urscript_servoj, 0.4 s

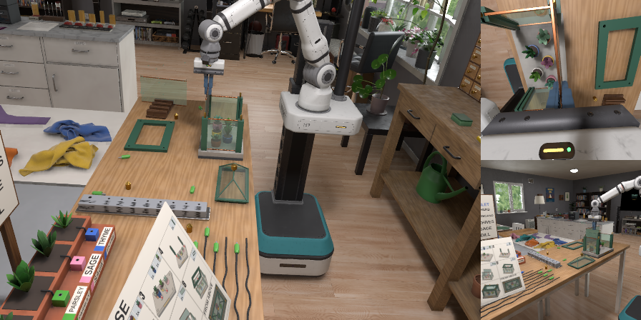R joints 63 24 97 0 59 -62, 302 -478 213, 0 0 -100, -1 -100 0, 4. Torso joints 534. Base. Camera 1712 -427 733, -86 6 -50, 2 100 8
servoj([1.1007, 0.4229, 1.6851, -0.0044, 1.0331, -1.0844])
rq_move(247)
set_torso([0.534])
set_base([0.000, 0.000, 0.0000])

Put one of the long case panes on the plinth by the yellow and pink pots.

servoj([1.0993, 0.4966, 1.7537, -0.0039, 0.8895, -1.0826])
rq_move(254)
